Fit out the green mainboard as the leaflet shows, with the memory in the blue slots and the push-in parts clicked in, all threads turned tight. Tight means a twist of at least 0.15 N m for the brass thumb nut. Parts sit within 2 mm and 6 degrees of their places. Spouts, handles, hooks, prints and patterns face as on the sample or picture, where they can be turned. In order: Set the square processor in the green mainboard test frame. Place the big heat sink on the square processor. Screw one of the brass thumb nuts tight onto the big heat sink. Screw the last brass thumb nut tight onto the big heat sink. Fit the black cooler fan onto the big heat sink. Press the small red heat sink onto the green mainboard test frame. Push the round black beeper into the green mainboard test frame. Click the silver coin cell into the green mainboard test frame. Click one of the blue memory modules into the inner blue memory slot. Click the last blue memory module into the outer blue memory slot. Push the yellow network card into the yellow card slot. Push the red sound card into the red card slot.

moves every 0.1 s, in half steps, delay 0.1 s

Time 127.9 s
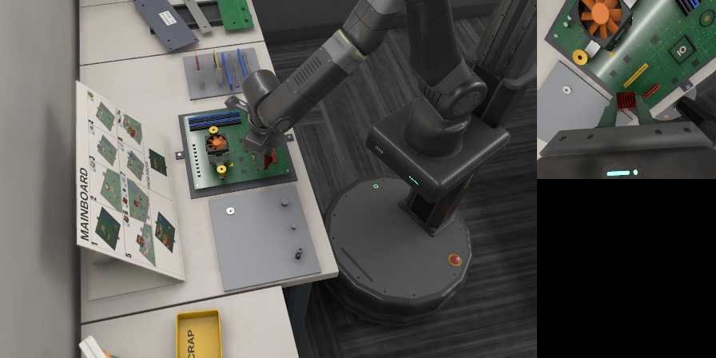C555 R497743442501600499544500590031e559616450

R496498562502462502500
R496500562500462500500
R496500562500462500500
R496502562502464500500
R497504558502466500500
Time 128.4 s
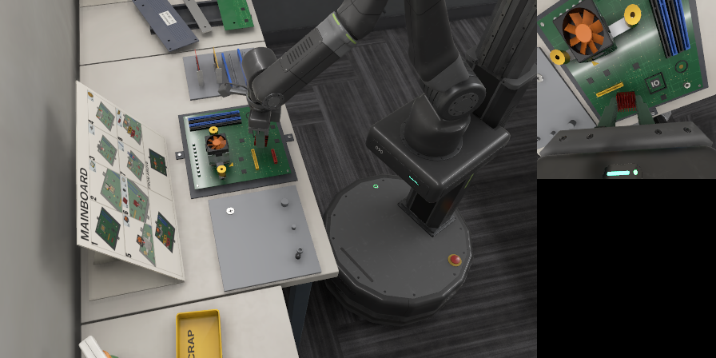C555 R496743461500600500506500600031e557616459

R498506550500468500500
R497508542500474500500
R498510536500478500500
R501512528502482500500
R502514520502488500500
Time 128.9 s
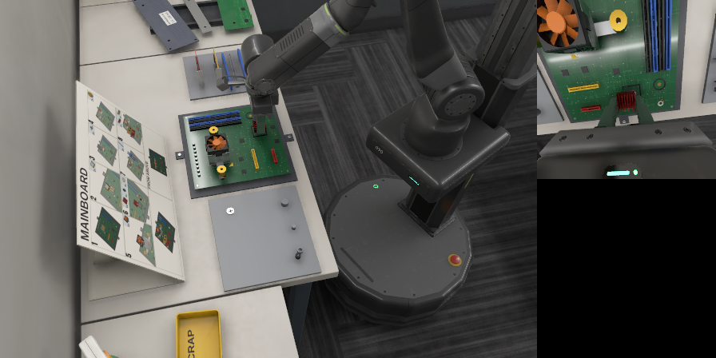C555 R495746472500600500483500599031e555617464

R501514512500494500500
R501512506
R502506500500498502500
hold
hold
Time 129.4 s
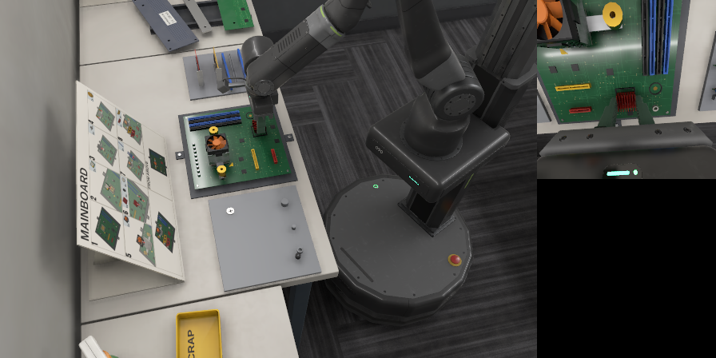C555 R494749474500600500478500598031e552618465

hold
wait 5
R502506498
R502512498
R502512498
R504508500
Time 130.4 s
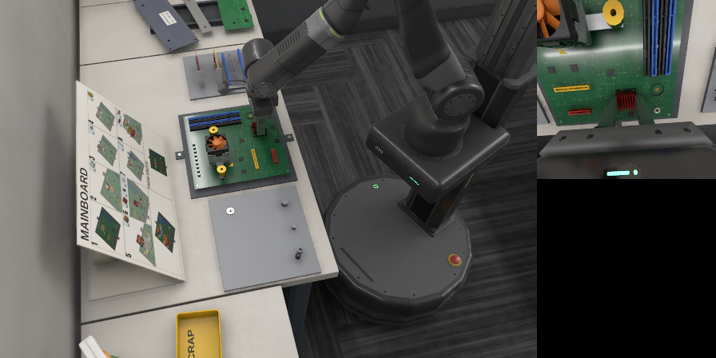C555 R494751474500600500478500598031e551619465

R504504500
hold
hold
R504512500
R504522500
R504532499
